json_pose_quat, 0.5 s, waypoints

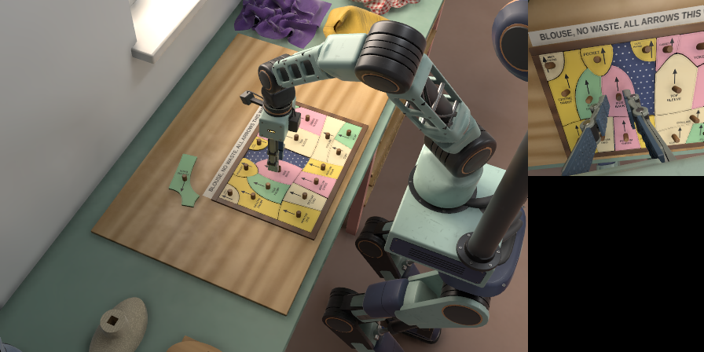R 417 30 65, 0 0 -100, 13 -99 0, 28. Base. Camera 62 887 1220, 25 -55 -80, -91 -42 0
{"arm": {"position": [0.417, 0.030, 0.065], "rotation": [0.000, -0.998, -0.064, -0.001], "gripper": 0.028}, "base": [0.000, 0.000, 0.000]}

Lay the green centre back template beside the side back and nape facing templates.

{"arm": {"position": [0.587, 0.135, 0.069], "rotation": [-0.002, -0.997, -0.082, 0.000]}}
